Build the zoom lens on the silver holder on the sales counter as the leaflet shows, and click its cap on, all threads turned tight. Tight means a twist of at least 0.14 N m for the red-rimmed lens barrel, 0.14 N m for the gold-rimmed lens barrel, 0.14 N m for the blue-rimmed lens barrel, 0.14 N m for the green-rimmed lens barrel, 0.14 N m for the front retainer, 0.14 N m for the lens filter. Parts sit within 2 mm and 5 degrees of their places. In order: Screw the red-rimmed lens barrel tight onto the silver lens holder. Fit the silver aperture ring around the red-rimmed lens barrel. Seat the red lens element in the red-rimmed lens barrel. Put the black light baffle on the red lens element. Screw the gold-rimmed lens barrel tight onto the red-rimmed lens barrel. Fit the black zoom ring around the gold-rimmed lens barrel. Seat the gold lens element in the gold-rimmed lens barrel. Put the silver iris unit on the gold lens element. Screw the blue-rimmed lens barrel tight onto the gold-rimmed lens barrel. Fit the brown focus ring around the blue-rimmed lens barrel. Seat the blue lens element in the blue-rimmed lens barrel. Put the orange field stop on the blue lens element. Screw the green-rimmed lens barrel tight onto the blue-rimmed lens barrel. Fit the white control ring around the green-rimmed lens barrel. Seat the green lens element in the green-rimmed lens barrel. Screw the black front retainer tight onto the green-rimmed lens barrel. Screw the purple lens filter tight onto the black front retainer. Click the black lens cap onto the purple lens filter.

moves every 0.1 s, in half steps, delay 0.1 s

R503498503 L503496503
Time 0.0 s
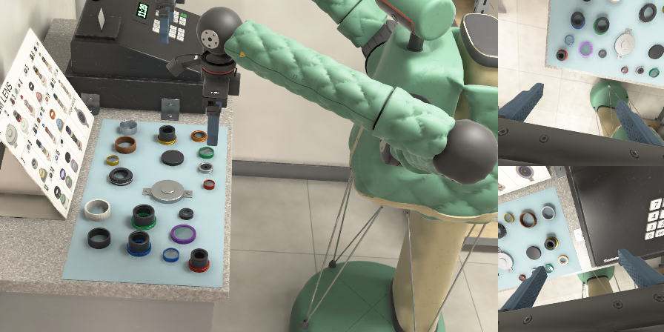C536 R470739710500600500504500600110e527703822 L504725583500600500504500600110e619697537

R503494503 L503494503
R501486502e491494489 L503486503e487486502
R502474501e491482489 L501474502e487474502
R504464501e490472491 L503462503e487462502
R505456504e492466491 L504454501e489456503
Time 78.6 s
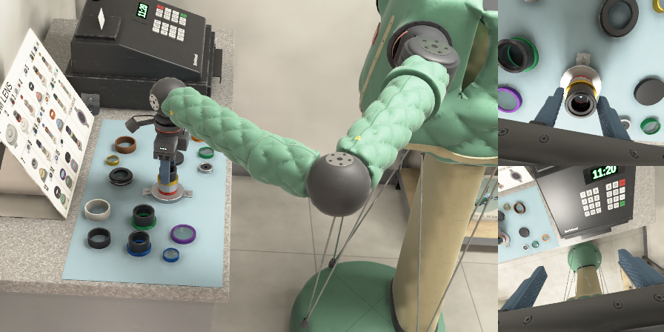C536 R490687740500600500504500600110e544656851 L478788623500600500507500600051e564715531

L503496503
hold
hold
L502496501500500500486
hold
hold
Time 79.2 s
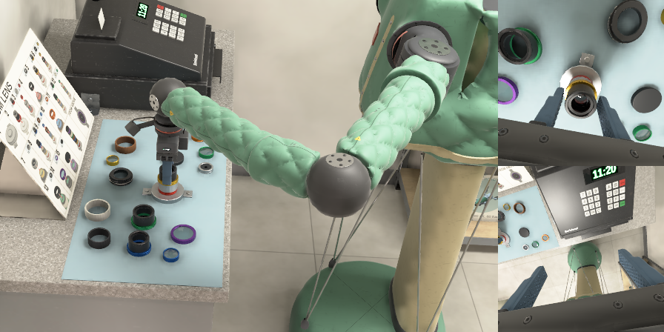C536 R490687740500600500504500600110e544656851 L478789622500600500500500600051e565716531

hold
L501496502500504500500
L503496503500536500495e488492507
L503496503500576500500
L503496503500602500500
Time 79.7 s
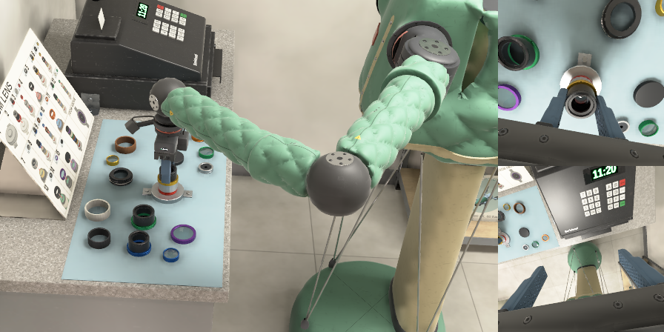C536 R490688739500600500504500600110e544656851 L478789622500600500517500598042e564715531

L503496503500608500500e488500507
L503496503500608500500
L503496503500608500500
L504496501500608500500e490502505
L504496501500608500500
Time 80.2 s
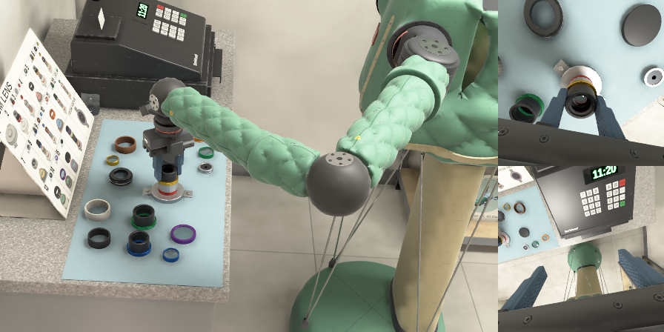C536 R490688740500600500504500600110e544656852 L478789623500600500592500540042e564715531

L504496501500608500500
L503496503500608500500e488500507
L503496503500608500500
L504496501500608500500
L502496501500608500500e488500507
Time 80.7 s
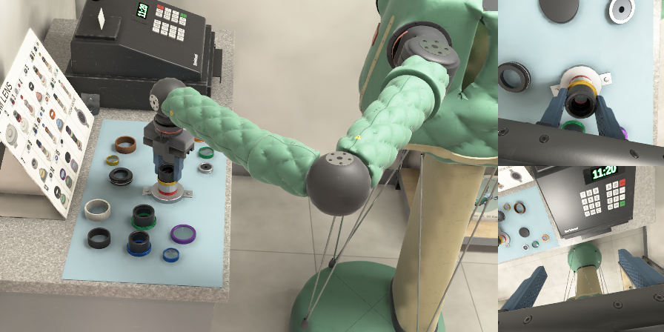C536 R490687739500600500504500600110e544656851 L479789623500600500584500446042e564715531

L502496501500608500500
L502496501500608500500
L502496501500606500500e488500507
L504496501500592500500
L501496502500572500500
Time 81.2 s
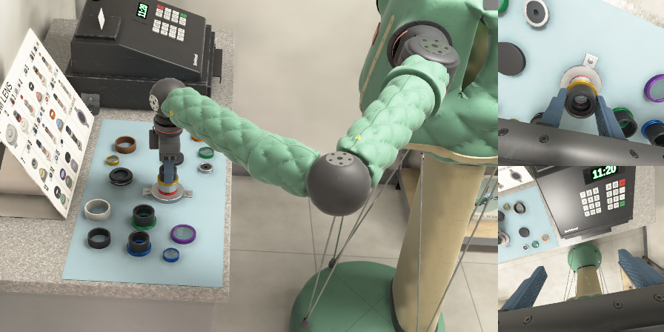C536 R490687740500600500504500600110e544656852 L479789622500600500503500400042e564715531

L501496502500542500500
hold
hold
L504496501499502502523
hold
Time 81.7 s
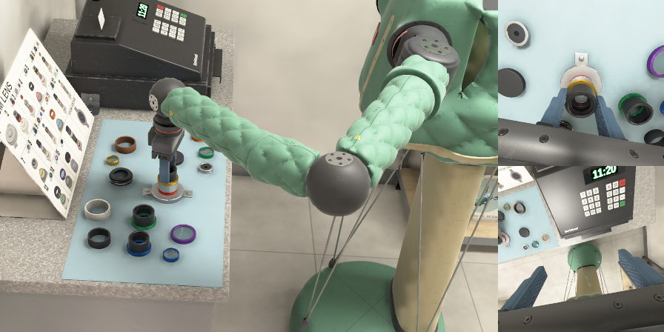C536 R490687740500600500504500600110e544656851 L478789622500600500479500402041e564715531

hold
hold
hold
L501492502
L501484502
L502458501500496500500e489486507
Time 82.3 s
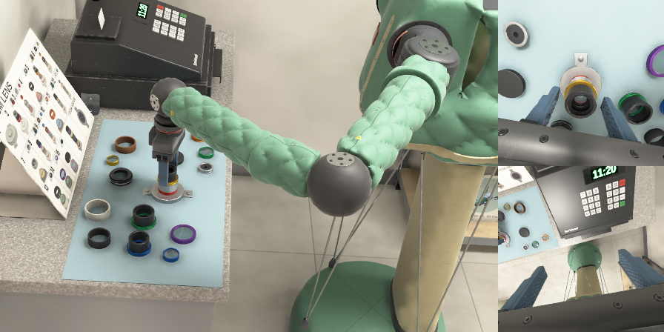C536 R490687740500600500504500600110e544656852 L479788622500600500478500402064e565715531

L499430498500490500500e494476505
L485414479500478500500
L470416455500464500500
L451440433500454500500
L441476418500450500500
